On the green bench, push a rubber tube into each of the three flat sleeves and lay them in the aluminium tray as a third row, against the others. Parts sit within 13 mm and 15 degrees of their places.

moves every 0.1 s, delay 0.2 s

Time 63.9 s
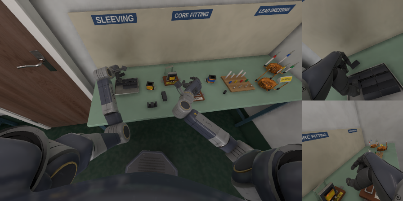C557 R563621359500548588593468517016t515525625i515569626m506543574r490540566l479539559e592624257 L445639392518595524529518406030t516484607i516422608m506456574r490460566l479461560e463625286 E504557

R544511500496517507500e497502501 L491502520498493496500
R543511501496517507500e497501504 L491505520497493496500
R542512501496517507500e499499508 L491507519497492497500
R543512501496517507500e501497510 L491510517498492497500
R544512501497517506500e502495512 L492512516498492496500
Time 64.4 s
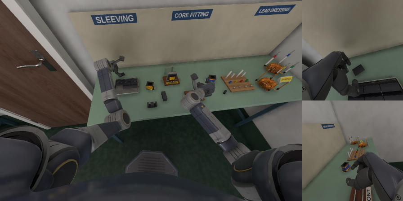C557 R586627359519555581598481491016t515525625i515569626m506543574r490540566l479539559e591625258 L441641402522595522541511410030t516484607i516422608m506456574r490460566l479461560e462617297 E504557

R543513501497517506500e503493514 L493515514497492496500
R542514501496516507500e504492516 L495516511497493496500
R542514502496516507500e504491518 L496514508498494496500
R542515502496517507500e503489520 L497510504499494497500
R542517501496517507500e503487521 L498505501
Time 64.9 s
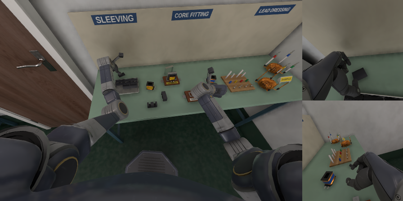C557 R613636360536565567591492458016t515525625i515569626m506543574r490540566l479539559e593621265 L438649411527594520555502417030t516484607i516422608m506456574r490460566l479461560e460611304 E504557

R539518501496516507500e502486522 L500501499500499500500
R531517501497515506500e500487523
R520513501498513505500
R509506500498507503500
R502501499499502501500
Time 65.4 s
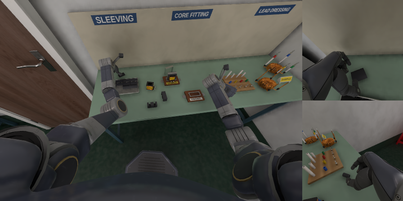C557 R631646361545573552576499435016t515525625i515569626m506543574r490540566l479539559e593615276 L437651411527594520558501419030t516484607i516422608m506456574r490460566l479461560e459610304 E504557

hold
hold
hold
hold
L499500500
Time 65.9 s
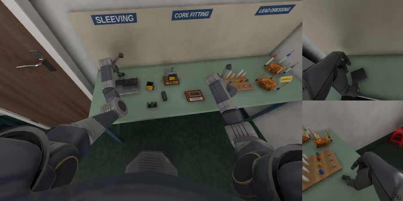C557 R633647361545574549574499432016t515525625i515569626m506543574r490540566l479539559e593614277 L437651411527594520558501418030t516484607i516422608m506456574r490460566l479461560e459610304 E504557

L498500500
hold
hold
hold
R503509502 L502508500
R506518505 L504518501500499499500
